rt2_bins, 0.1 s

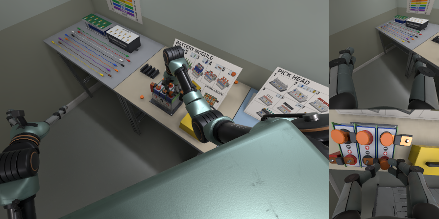R 561 -253 164, 0 0 -100, -81 -59 0, 16, tips 0 -17 145, 12 16 146, -12 16 146. L 530 283 348, 93 4 -37, -5 -97 -25, 126, tips 0 75 145, 12 -74 147, -12 -74 147. Base. Camera 116 -26 801, 47 -20 -86, -39 -92 0

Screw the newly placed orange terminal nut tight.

0 128 128 129 128 128 172 211 128 128 128 128 128 128 128 128 128 128 128 128 128 128 128 0 128 128 128 128 128 128 128 128 128 128 128 128
